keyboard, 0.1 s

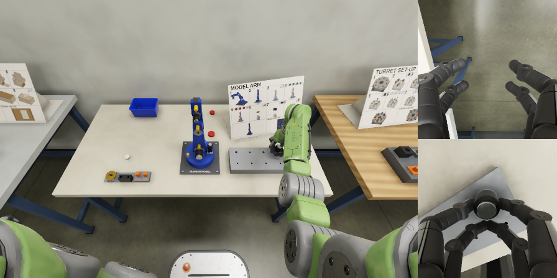R 338 721 483, 1 100 1, 87 0 -50, 25, tips 19 -21 145, 18 20 146, -18 3 145, -18 -5 145. L -604 594 74, 1 100 0, 1 0 -100, 58, tips 18 37 146, 18 -37 147, -18 -37 147, -18 37 147. Base. Head 0 52. Camera 796, 0 79 61, 100 0 0

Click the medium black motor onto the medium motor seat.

R> a22 r4 s6 i3 q1 l1 x15
